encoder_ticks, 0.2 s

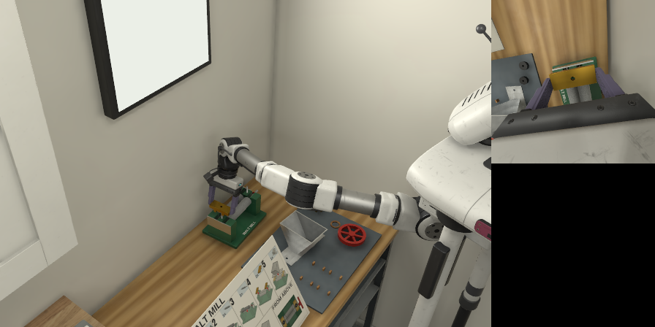R joints -47 99 110 59 85 84 61, 847 272 158, -7 25 -97, 95 31 1, 80. Torso joints 677. Base. Camera -269 1091 1432, 61 -50 -62, -63 -78 1
1514,3173,3303,2724,3018,3005,2742,80,677,0,0,2048

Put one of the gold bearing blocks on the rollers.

1514,3174,3303,2725,3018,3006,2742,70,677,0,0,2048
